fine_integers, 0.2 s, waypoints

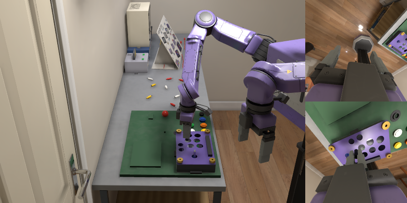R 434 -220 134, 0 -1 -100, -55 -84 1, 13. L 439 242 392, 0 0 -100, 0 -100 0, 94. Base. Camera 939 897 982, -27 -83 -49, -95 32 -2
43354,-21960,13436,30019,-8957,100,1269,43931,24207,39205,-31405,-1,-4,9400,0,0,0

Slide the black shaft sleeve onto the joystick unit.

42556,-16453,13611,30431,-7742,15,11,43943,24213,39192,-31415,-1,-3,9400,-19,1,2
